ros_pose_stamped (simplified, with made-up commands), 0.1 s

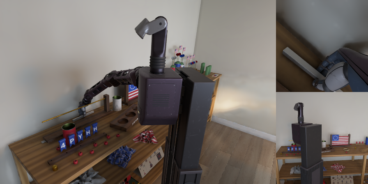R 499 -537 14, -7 14 -99, 73 -66 -14, 16, tips 12 25 105, 18 53 106, 3 53 105, -10 54 103, -23 56 92. Base. Camera 203 702 701, -10 -92 -37, -100 9 3
pose: {position: {x: 0.4989, y: -0.5374, z: 0.0141}, orientation: {x: -0.912, y: -0.403, z: 0.005, w: 0.077}}
gripper: {position: 0.0158}
thumb: {thumb_x: 0.0124, thumb_y: 0.0247, thumb_z: 0.1048}
index: {index_x: 0.0176, index_y: 0.0530, index_z: 0.1056}
middle: {middle_x: 0.0031, middle_y: 0.0532, middle_z: 0.1052}
ring: {ring_x: -0.0105, ring_y: 0.0545, ring_z: 0.1025}
little: {little_x: -0.0229, little_y: 0.0560, little_z: 0.0917}
base: {forward: 0.0000, left: 0.0000, turn_left: 0.000}

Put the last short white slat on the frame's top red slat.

pose: {position: {x: 0.4988, y: -0.5374, z: 0.0137}, orientation: {x: -0.912, y: -0.403, z: 0.005, w: 0.077}}
gripper: {position: 0.0091}
thumb: {thumb_x: 0.0124, thumb_y: 0.0297, thumb_z: 0.1048}
index: {index_x: 0.0176, index_y: 0.0480, index_z: 0.1056}
middle: {middle_x: 0.0031, middle_y: 0.0482, middle_z: 0.1052}
ring: {ring_x: -0.0105, ring_y: 0.0495, ring_z: 0.1025}
little: {little_x: -0.0229, little_y: 0.0510, little_z: 0.0918}
